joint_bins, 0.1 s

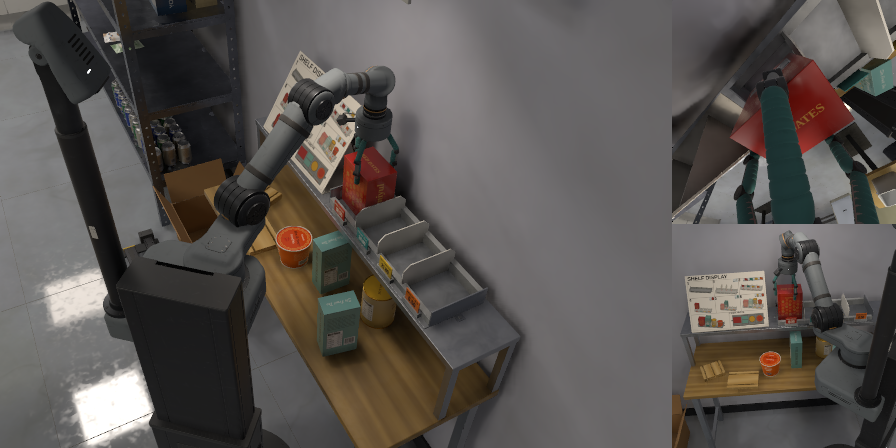R joints 5 27 42 64 -25 87 -10, 600 -256 399, 1 1 -100, -75 -66 -2, 116. Torso joints 942. Base. Camera -815 -454 1512, 72 14 -68, 23 -97 4

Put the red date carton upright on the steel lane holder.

128 128 128 128 128 127 128 225 128 128 128 128
